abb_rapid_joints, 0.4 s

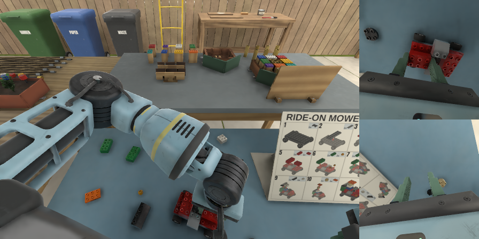R joints 122 68 -105 136 83 -81 -20, 359 -281 862, 0 -1 -100, -100 3 0, 41. L joints 116 11 -107 112 81 -74 -79, 363 -8 802, 0 0 -100, 3 100 0, 47. Torso joints 389. Base. Head 20 43. Camera 199 28 1297, 69 25 -68, 34 -94 0
T_ROB_R: MoveAbsJ [122.3,67.9,-105.2,135.8,82.5,-81.3,-20.1], vmax, fine, tool0;
T_ROB_R: g_MoveTo 40.8;
T_ROB_L: MoveAbsJ [116.0,10.9,-107.4,112.0,80.9,-74.1,-79.3], vmax, fine, tool0;
T_ROB_L: g_MoveTo 46.5;
Set_torso [388.6];
Set_base [0.0,0.0,0.0];
Set_head [19.8,43.0];

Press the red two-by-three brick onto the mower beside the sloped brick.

T_ROB_L: MoveAbsJ [115.7,10.8,-107.6,112.4,80.4,-74.0,-78.7], vmax, fine, tool0;
T_ROB_L: g_MoveTo 36.7;
